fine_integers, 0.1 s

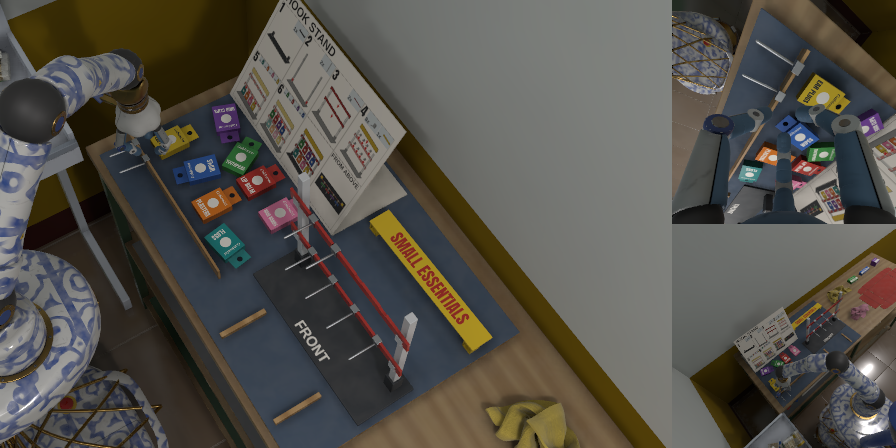R 466 265 106, 6 0 -100, 100 2 6, 32, tips 0 -24 147, 21 12 147, -21 12 147. Base. Camera 158 -778 1674, 30 38 -87, 84 -54 5
46593,26544,10554,21703,22139,650,3235,0,-2421,14682,2099,1201,14682,-2095,1197,14674,0,0,0

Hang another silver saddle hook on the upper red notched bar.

46277,27506,8726,21777,22010,742,3224,0,-2429,14681,2112,1199,14677,-2031,1168,14666,0,-5,-1
